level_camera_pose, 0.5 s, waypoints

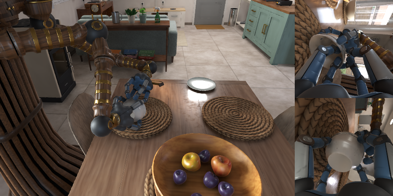R -96 604 817, 31 40 86, 76 -65 3, 110, tips 0 -62 178, 66 0 178, 0 67 178, -65 0 178. L -86 550 844, -33 20 -92, 62 -69 -37, 27, tips 0 23 179, 24 0 179, 0 -24 179, -24 0 179. Camera 1484, -1 54 84, 100 2 0
R476651454531540586576435503110t500500500i500500500m500500500r500500500 L479637461467520408562431463027t500500500i500500500m500500500r500500500

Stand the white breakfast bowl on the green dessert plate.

R476651454531540586576435503095t500534489i451498484m500451484r548501484 L479638461467520408562431463007t500488500i490500500m500511500r511500500
